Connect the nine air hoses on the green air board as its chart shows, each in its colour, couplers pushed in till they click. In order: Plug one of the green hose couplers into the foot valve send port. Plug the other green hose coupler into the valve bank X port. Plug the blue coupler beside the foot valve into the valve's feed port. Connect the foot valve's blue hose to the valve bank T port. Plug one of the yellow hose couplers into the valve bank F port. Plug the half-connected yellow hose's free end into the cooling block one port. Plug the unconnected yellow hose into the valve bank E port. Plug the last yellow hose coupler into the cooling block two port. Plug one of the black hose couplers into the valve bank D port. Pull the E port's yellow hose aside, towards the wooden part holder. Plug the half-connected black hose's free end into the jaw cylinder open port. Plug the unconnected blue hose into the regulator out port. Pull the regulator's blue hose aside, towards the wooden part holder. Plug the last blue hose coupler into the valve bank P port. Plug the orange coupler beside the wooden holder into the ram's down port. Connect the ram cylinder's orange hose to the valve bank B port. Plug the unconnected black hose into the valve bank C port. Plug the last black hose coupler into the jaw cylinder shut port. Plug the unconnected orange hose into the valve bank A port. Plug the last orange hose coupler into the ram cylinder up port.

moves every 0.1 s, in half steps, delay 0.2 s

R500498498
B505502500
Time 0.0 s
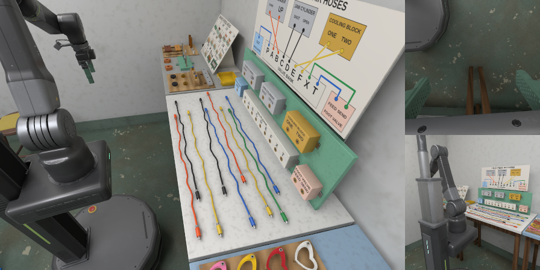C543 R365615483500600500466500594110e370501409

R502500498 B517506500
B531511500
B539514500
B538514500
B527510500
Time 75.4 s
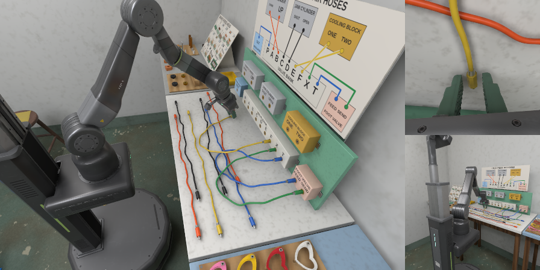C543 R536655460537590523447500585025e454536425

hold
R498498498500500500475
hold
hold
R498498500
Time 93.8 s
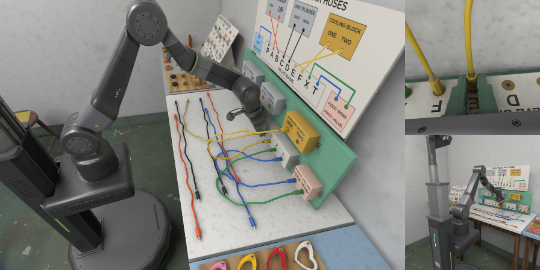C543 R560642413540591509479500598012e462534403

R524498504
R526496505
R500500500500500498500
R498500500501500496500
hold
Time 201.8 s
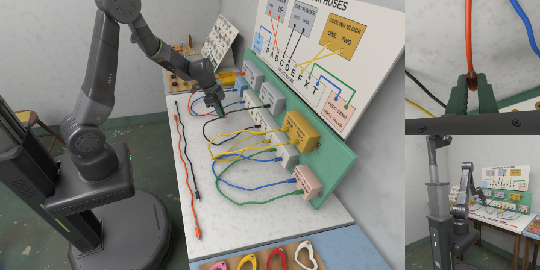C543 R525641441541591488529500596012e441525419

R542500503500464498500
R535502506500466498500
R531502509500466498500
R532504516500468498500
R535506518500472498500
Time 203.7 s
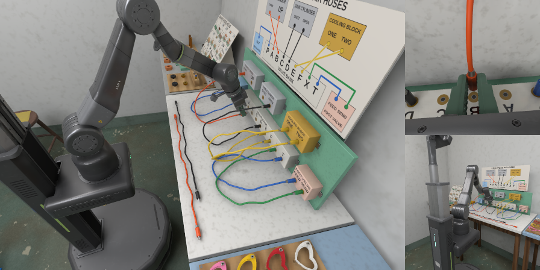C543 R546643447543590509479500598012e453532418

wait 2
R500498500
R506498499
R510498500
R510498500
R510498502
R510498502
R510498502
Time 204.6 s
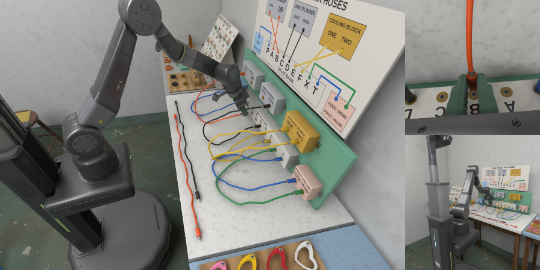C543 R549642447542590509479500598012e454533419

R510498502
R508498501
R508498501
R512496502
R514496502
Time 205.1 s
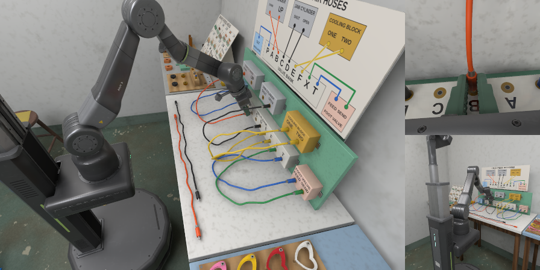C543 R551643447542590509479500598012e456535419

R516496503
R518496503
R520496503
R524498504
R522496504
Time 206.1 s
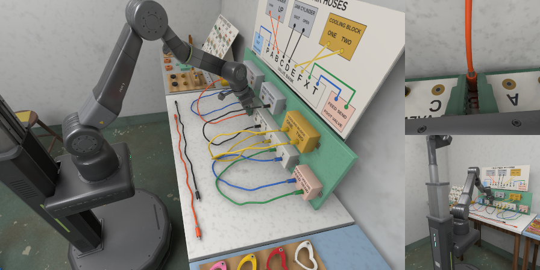C543 R554643448541591509479500598012e458536420

hold
R498498500500500500500
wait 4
R498498498500500500513
hold
hold
hold
R498498500
hold
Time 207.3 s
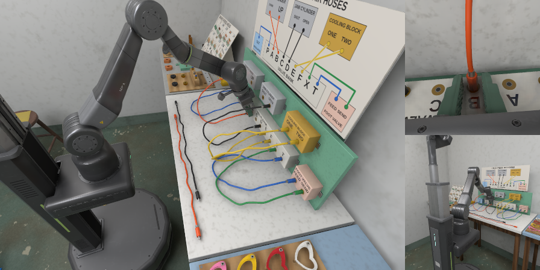C543 R553643448541591509479500598025e458536420

R494486499501498496500
R486466498501494496500
R472446497501486496500
R458432499500476498500
R447430503500468500500
R440436508500464500500
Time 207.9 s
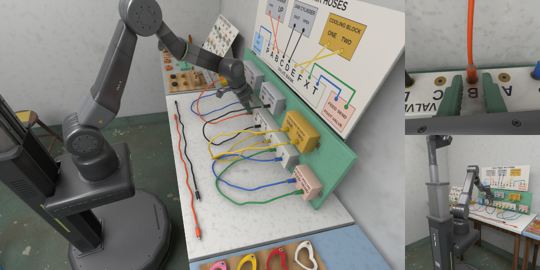C543 R549635448542590512472500596025e450529416

R435446511500462500500
R435450513500462500500
R430456516500462500500
R426460519500464500500
R421466523500464500500
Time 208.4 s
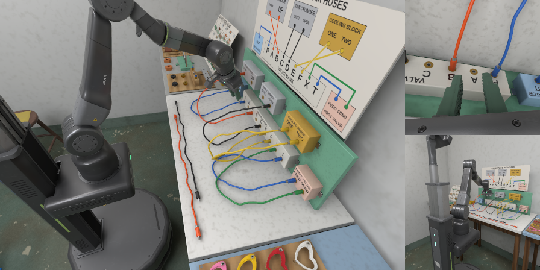C543 R533619451536590526441501581025e434519408

R414472528498462500500
R407480532498462502500
R400488537500464502500
R397502541500464500500
R399516543500464500500
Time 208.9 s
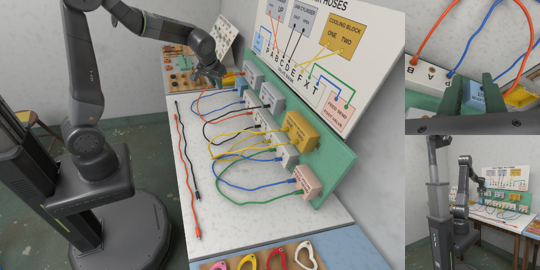C543 R510612458526590535417502556025e420513403

R403528542500462502500
R410540541500462502500
R418550538502464500500
R427556536502464500500
R433560535500462500500
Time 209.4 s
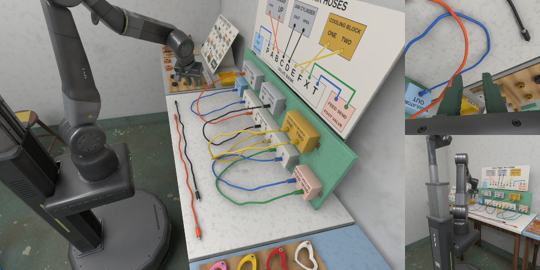C543 R484619470513590542403502524025e414512403

R437566534500462500500
R443568533500464502500
R452566530500468502500
R467558527500474500500
R478546519500480500500
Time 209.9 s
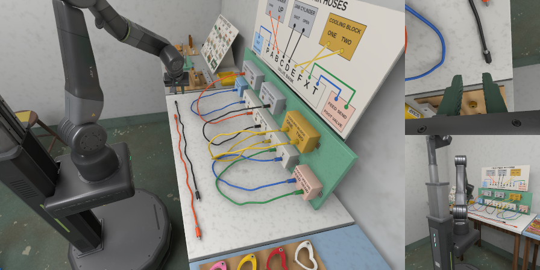C543 R467636479498590543400502490025e419516415

R490530512500488500500
hold
hold
hold
hold
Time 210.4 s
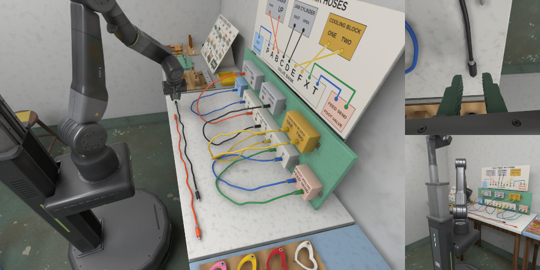C543 R463645483492590543402502478025e423519421

hold
R500500498
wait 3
R497512506502500502500
R495526515502502502500
R497530518500502502500
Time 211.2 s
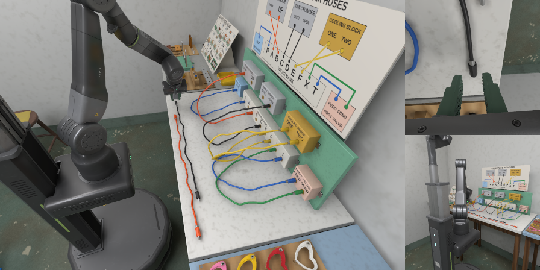C543 R463646484492590543402501478025e424520422

R497526516
R498520512
R497516508
R497512504
R498510502
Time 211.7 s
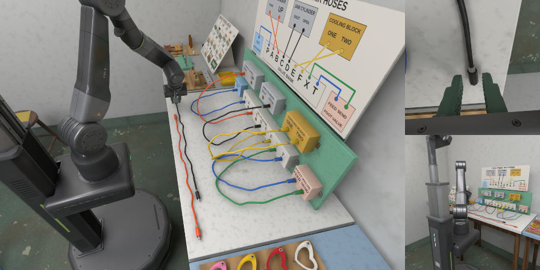C543 R463653488491590543402501479025e427523428

R498508502
R498504502
R500502500
hold
hold
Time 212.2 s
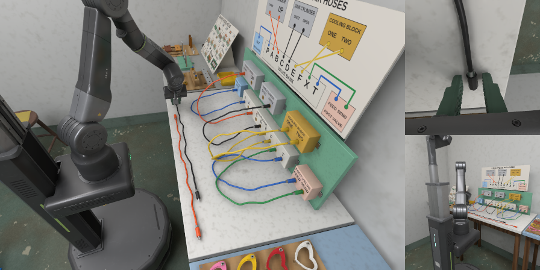C543 R462656489491590543402500479025e428525430

R498498498500500500475
hold
hold
hold
hold
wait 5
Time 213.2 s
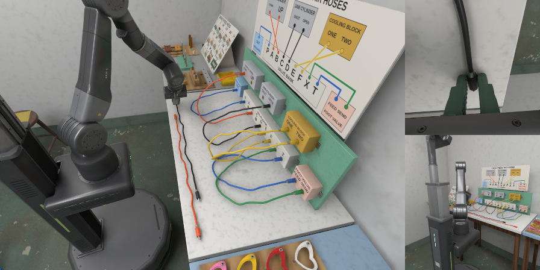C543 R462656489491590543402500479012e428525430

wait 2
R502478488502500500500
R505458472504500501500
R511444449506500501500
R516438430506500501500
R520436418506502501500
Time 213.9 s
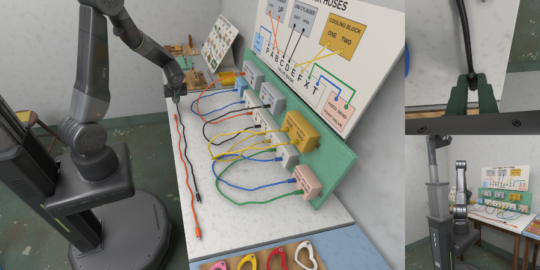C543 R464648483491589545402501479012e426520422

R523436417506504499500
R526434419504506499500
R532430422502510498500
R538426432500516498500
R547422441496524497500
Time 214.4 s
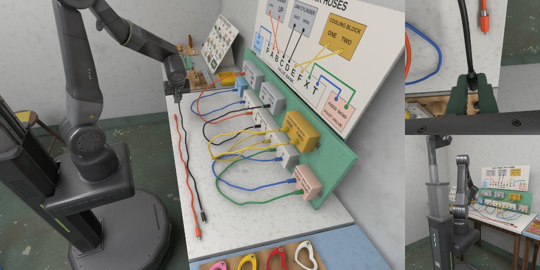C543 R471630462494586550401502484012e417512402

R554420457492530497500
R562422472490534496500
R565430487489534496500
R568438496486534498500
R570444504486536500500
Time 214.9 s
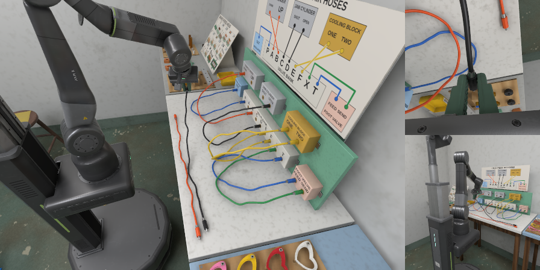C543 R486610451509589544401505511012e407510392

R571450511486536500500
R575458515486536500500
R576464515488536500500
R576472515488534500500
R575478513487534502500
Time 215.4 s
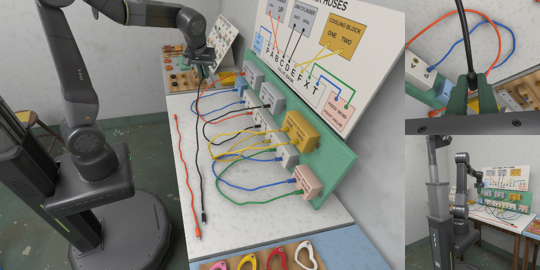C543 R506597454521594527410508542012e415512399

R573486513489536502500
R572494509492536501500
R569506502492536501500
R564518493492536501500
R558534484494536499500
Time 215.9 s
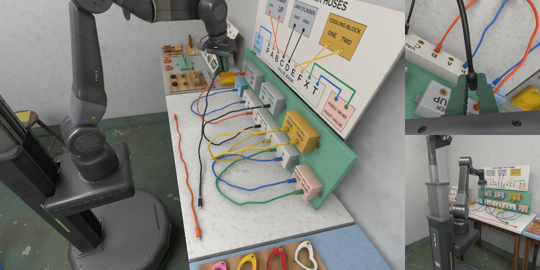C543 R526595457525596510428512569012e431518411

R551548476497536495500
R545564465499536494500
R536578458501534492500
R527586450502530488500
R519590449502526486500
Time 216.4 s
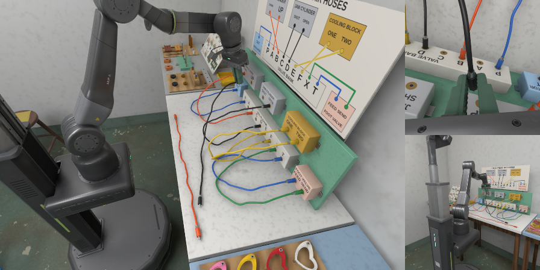C543 R540610450529596498456515588012e442525416

R511592449503522484500
R509592449503518482500
R512584455505514483500
R518574465505510485500
R524552478502506490500
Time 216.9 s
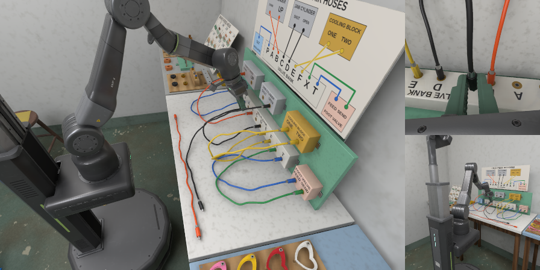C543 R544635437541591494476517596012e449528416

R526530492
R518512499500500498500
hold
hold
hold
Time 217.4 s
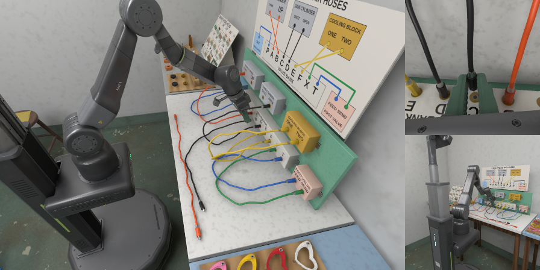C543 R550643434545589494480517596012e455533417

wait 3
R498498500
hold
hold
R500498500
R504498501
R508498503
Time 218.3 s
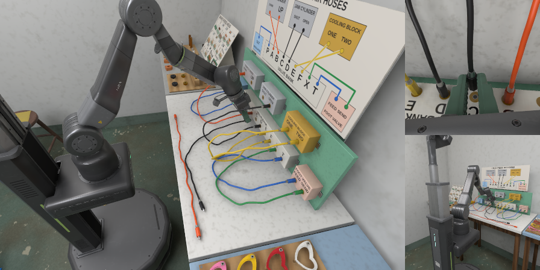C543 R549643435545589494480517596012e455533417

R510496504
R510496504500500498500
R510498502
R510500500
R510498500
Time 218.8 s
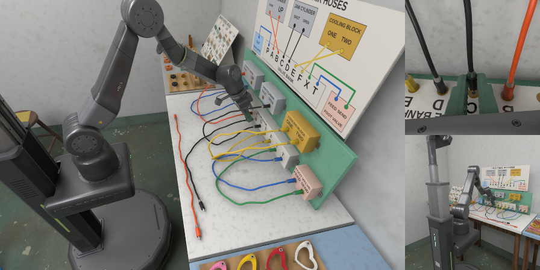C543 R552642436546589494480517596012e456534418

R510496502
R510498502
R514498502
R516498503
R518498503
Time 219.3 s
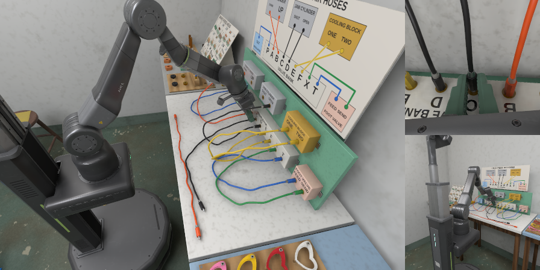C543 R554642436545589493480517596012e458535418

R521498506
R523498506
R522498504501498496500
R500500500500500500500
R502500500501500496500
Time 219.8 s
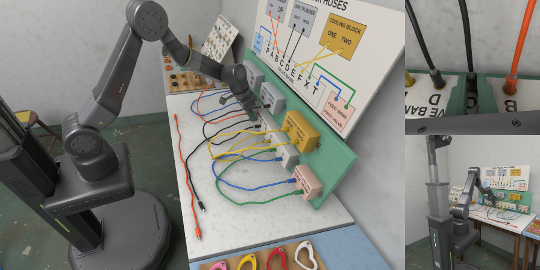C543 R556642436544590493480518596012e459537419

hold
hold
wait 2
R498498500500500500500
hold
hold
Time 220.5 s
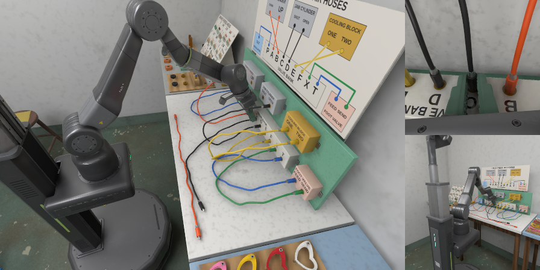C543 R556642436545589493480518596012e459536418

hold
hold
R498498498500500500513
hold
hold
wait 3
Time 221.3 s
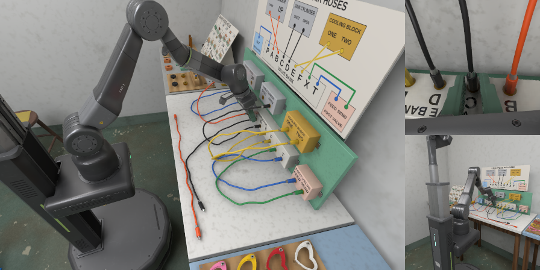C543 R556642436544589493480518596025e459536418

R496488499500500498500
R490468498503502496500
R483440493503510496500
R480416484502518498500
R481404478504524501500
R482400473504530501500
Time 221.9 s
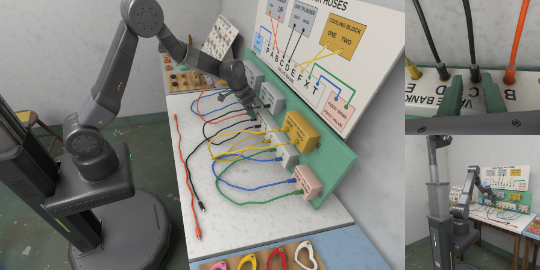C543 R553633435546588492485517597025e452530415

R480400462504532501500
R477404455506534501500
R471412444506536499500
R463424435504536499500
R452442425504534499500
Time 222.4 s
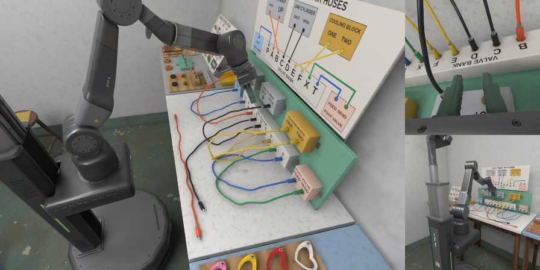C543 R548607426542589483513512598025e440521408

R444462417504532499500
R438482414502530498500
R434498413502528498500
R434510415502526498500
R433518417502524498500
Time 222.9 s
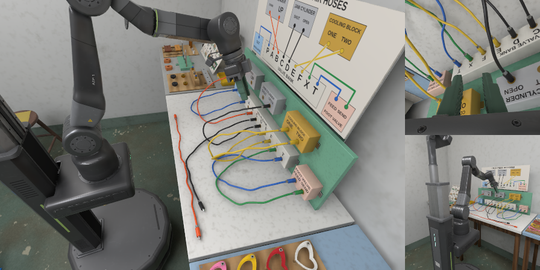C543 R534596404537589475542508590025e426514397

R433528417502522500500
R435534420502522498500
R439540420502522498500
R441546423502520498500
R444552423502520498500
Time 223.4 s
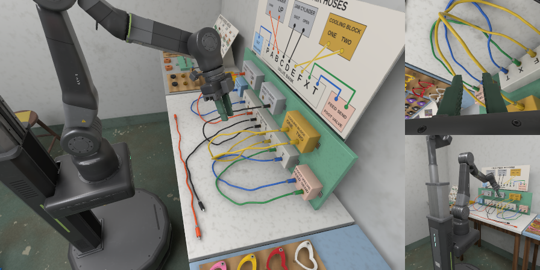C543 R517603382533590470561504579025e415511390

R448556426502522498500
R454562429502522498500
R458568430500522498500
R465574431500522498500
R471578434500522498500
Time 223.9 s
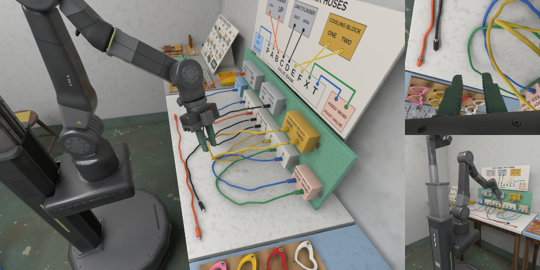C543 R503619362528590466575501566025e415511386

R478578441502522498500
R486574451502520498500
R494564462500516498500
R499550473500512498500
R501532484500508498500
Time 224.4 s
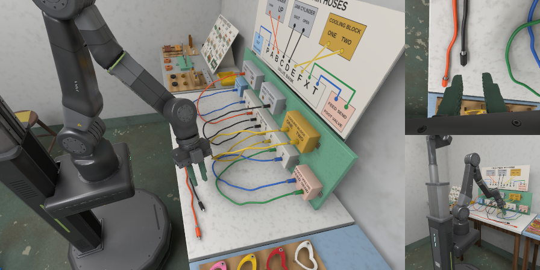C543 R497640346522590463587499550025e432515382

hold
hold
hold
hold
hold
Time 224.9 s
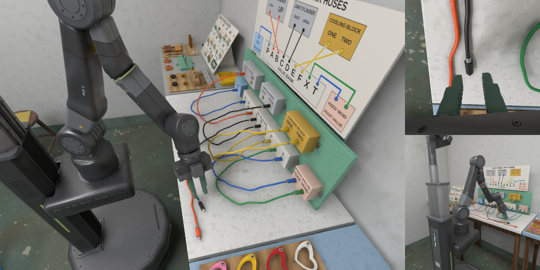C543 R497645343521590462589498545025e437517380

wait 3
R499514496
R500528490498498502500
R500532488497498504500
R502526490
R501522492
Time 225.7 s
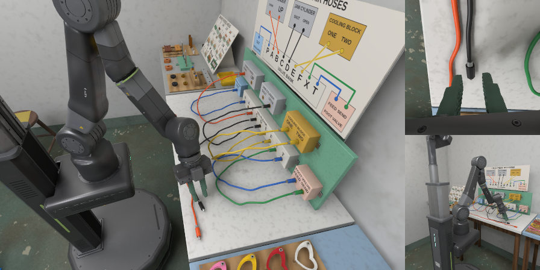C543 R498650341520590461589500546025e442519378

R501516492
R501512494
R501510496
R500508498
R500506498
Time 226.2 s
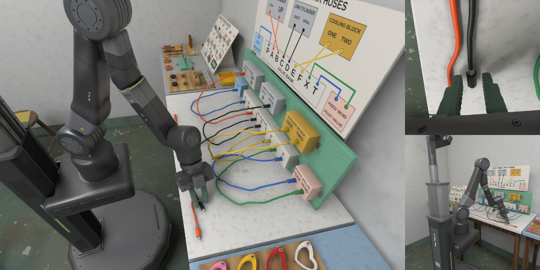C543 R498655339520590461589500546025e447522375

hold
hold
hold
R498498500500500500475
hold
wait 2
